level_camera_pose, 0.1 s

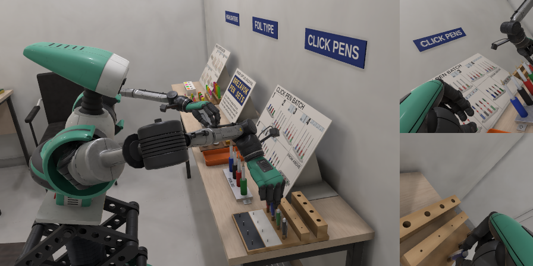R 160 576 793, 2 100 -5, 49 -6 -87, 1, tips 15 32 124, 17 53 126, 7 44 69, -10 40 62, -21 40 56. L 8 507 1245, 51 74 -44, -63 67 39, 8, tips 15 -35 125, 21 -58 125, 4 -59 126, -12 -59 122, -28 -61 110. Base. Camera 1446, -3 40 92, 100 8 0
R540644448502600495549494413001t500500500i500500500m500500500r500500500l500500500 L502627561551574456437567539008t500500500i500500500m500500500r500500500l500500500 B500500500

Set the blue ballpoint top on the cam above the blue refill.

R540639448503600495557494418000t501510497i502490496m500500498r500500498l500500499 Li500501501
